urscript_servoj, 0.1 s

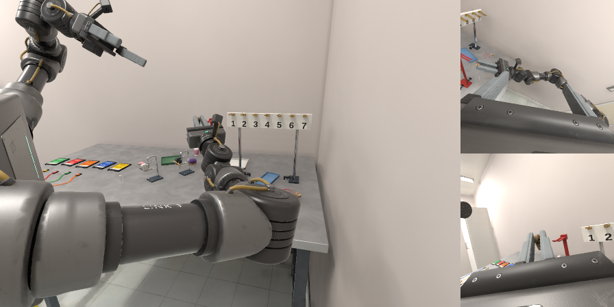R joints 75 10 -93 89 28 3 -105, 570 184 1118, 23 90 38, 97 -25 0, 12. L joints 144 57 -75 136 -55 18 -7, 372 147 1319, 56 -70 -44, -63 -71 33, 110. Torso joints 662. Base. Camera 213 -534 1267, 53 79 -32, 83 -56 -2
servoj([1.3004, 0.1714, -1.6271, 1.5537, 0.4936, 0.0522, -1.8398]) # right
rq_move(227) # right
servoj([2.5215, 0.9974, -1.3050, 2.3721, -0.9650, 0.3169, -0.1149]) # left
rq_move(0) # left
set_torso([0.662])
set_base([0.000, 0.000, 0.0000])

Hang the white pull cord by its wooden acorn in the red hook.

servoj([1.3023, 0.1691, -1.6210, 1.5405, 0.4884, 0.0617, -1.8224]) # right
rq_move(254) # right
